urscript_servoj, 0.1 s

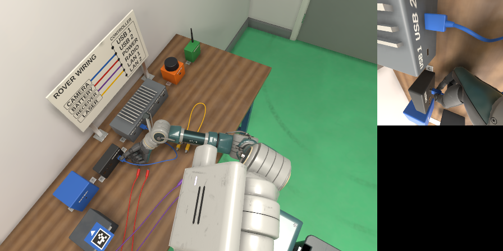R joints 15 28 -20 99 -122 60 -41, 574 -62 863, 55 83 -6, 3 -9 -100, 0, tips 15 35 125, 16 55 126, 7 45 63, -10 43 56, -22 42 51. Torso joints 717. Base. Camera 66 55 1804, 32 -35 -88, -85 -52 -11
servoj([0.2574, 0.4828, -0.3564, 1.7259, -2.1283, 1.0475, -0.7101])
rq_move(255)
set_thumb([0.015, 0.035, 0.125])
set_index([0.016, 0.055, 0.126])
set_middle([0.007, 0.045, 0.063])
set_ring([-0.010, 0.043, 0.056])
set_little([-0.022, 0.042, 0.051])
set_torso([0.717])
set_base([0.000, 0.000, 0.0000])

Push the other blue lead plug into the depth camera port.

servoj([0.2606, 0.4812, -0.3567, 1.7232, -2.1303, 1.0463, -0.7096])
set_thumb([0.020, 0.053, 0.119])
set_index([0.020, 0.037, 0.119])
set_middle([0.007, 0.044, 0.063])
set_ring([-0.011, 0.043, 0.056])
set_little([-0.021, 0.041, 0.051])
set_base([0.000, 0.000, -0.0001])
